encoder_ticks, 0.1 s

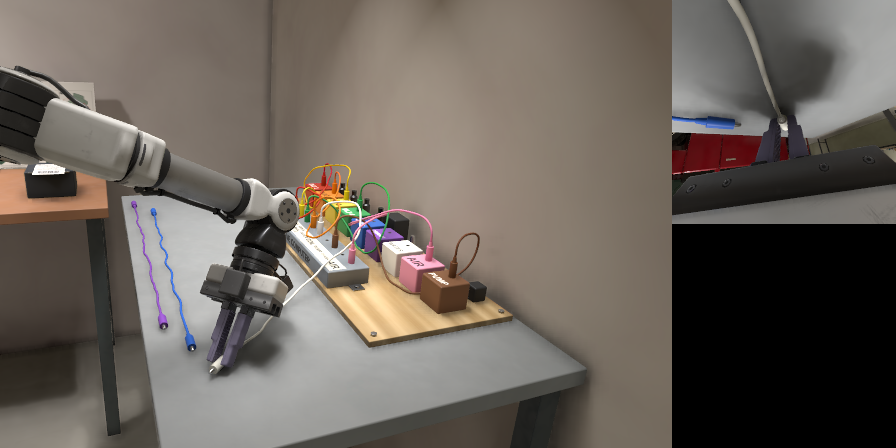R joints 47 102 -116 93 -96 100 -24, 721 -185 19, -24 -59 -77, 93 -38 0, 11. Torso joints 624. Base. Camera 839 -816 443, 4 94 -33, 100 -2 6
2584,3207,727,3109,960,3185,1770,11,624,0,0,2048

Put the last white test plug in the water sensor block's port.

2600,3246,763,3133,997,3206,1767,0,624,0,0,2048
